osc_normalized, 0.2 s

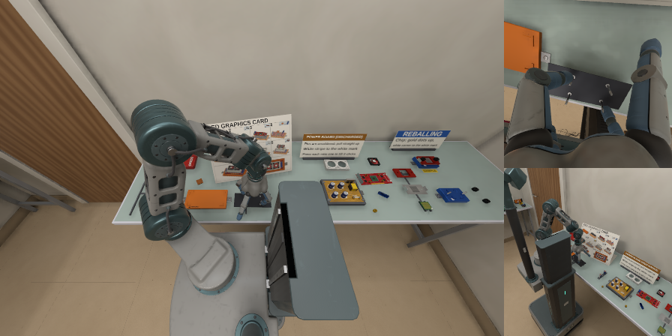R -65 -271 82, 5 -1 -100, -87 50 -5, 80, tips 0 -48 158, 113 0 148, 0 50 158, -113 0 148. Base. Head -90 52. Camera -61 88 746, 0 -62 -79, -100 0 0

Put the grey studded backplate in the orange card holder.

[0.298, -0.033, 0.045, -0.002, 0.010, 0.012, 0.18, 0.000, 0.000, 0.000, 0.000, 0.000, 0.000, 0.000, 0.000, 0.000, 0.000, 0.000, 0.000, 0.000, 0.000, 0.000, 0.000, 0.000]
